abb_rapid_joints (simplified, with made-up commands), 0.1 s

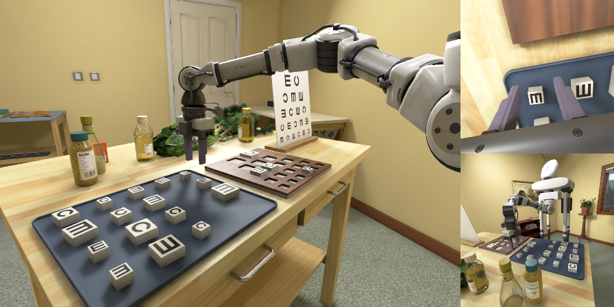R joints 42 111 -108 83 -66 77 121, 823 -29 62, 0 0 -100, -100 -5 0, 45. Torso joints 655. Base. Camera 283 430 288, 63 -72 -29, -75 -66 1
MoveAbsJ [42.1,111.2,-107.6,82.8,-66.0,76.6,121.5], v10, fine, tool0;
g_MoveTo 44.9;
Set_torso [655.2];
Set_base [0.0,0.0,0.0];

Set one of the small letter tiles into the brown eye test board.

MoveAbsJ [34.8,110.7,-108.1,81.3,-66.1,76.7,126.2], v400, fine, tool0;
